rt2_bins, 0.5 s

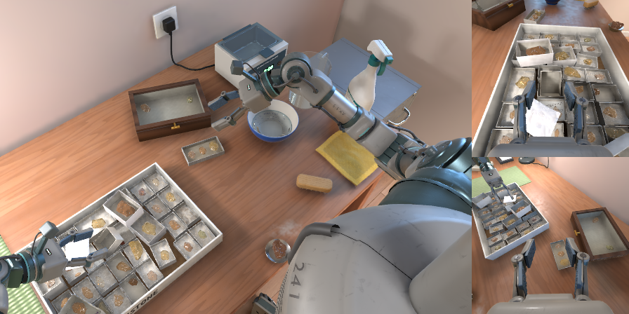R 522 -212 960, 48 67 -57, 81 -58 1, 56. L 519 178 820, -5 -84 -54, -100 5 1, 53. Base. Camera 66 209 1656, 39 -43 -81, -71 -71 3

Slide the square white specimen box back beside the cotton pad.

0 128 128 128 128 128 128 107 128 127 125 128 127 127 113 128 128 128
